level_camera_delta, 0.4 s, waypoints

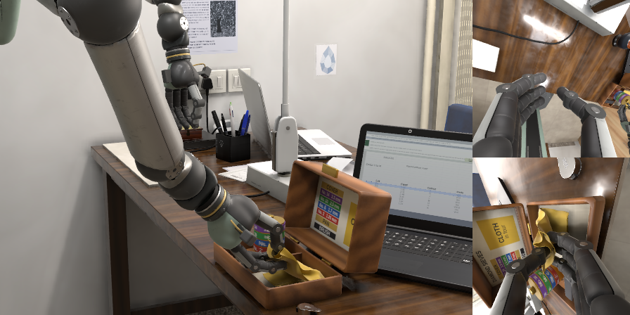R 64 467 1162, 65 71 28, -65 71 -27, 0, tips 0 -8 146, 23 1 146, 0 9 149, -23 0 146. L -113 338 1716, 17 97 -20, 65 -26 -71, 18, tips 0 18 145, 23 -17 147, 0 -17 147, -23 -17 147. Base. Camera 529, 0 24 97, 100 0 0

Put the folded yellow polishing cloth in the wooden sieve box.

R500499500500500500503t500496499i500508501m500501498r500510501 L500500500500500500501t500500500i500500500m500500500r500500500 B500500500
